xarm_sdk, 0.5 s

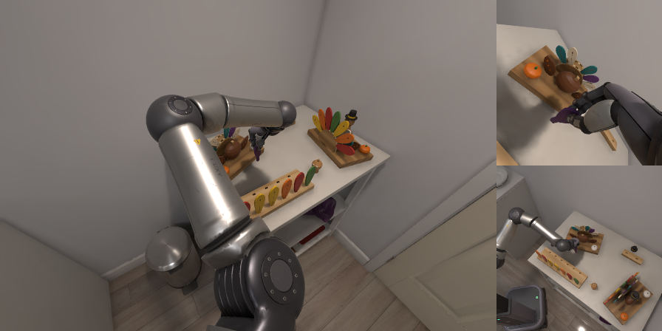R 150 -617 1007, -4 -6 -100, 78 -62 0, 1, tips 13 31 104, 20 45 105, 5 44 105, -9 35 48. Base. Head -78 45. Camera 67 -82 1454, 15 -69 -71, -98 -21 0
arm.set_servo_cartesian([149.9, -617.3, 1006.9, 179.7, 4.3, 51.4])
arm.set_gripper_position(12)
arm.move_thumb(12.7, 30.6, 103.9)
arm.move_index(20.0, 44.7, 105.1)
arm.move_middle(4.8, 44.1, 105.0)
arm.move_ring(-8.6, 35.0, 48.1)
base.move(0.0, 0.0, 0.0)
head.move(-77.8, 45.0)

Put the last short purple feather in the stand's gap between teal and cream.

arm.set_servo_cartesian([273.3, -659.3, 1040.9, 178.9, 9.7, 60.4])
arm.set_gripper_position(0)
arm.move_thumb(14.5, 45.1, 98.4)
arm.move_index(18.0, 37.7, 102.2)
arm.move_middle(5.0, 36.5, 101.2)
arm.move_ring(-8.6, 36.2, 47.0)
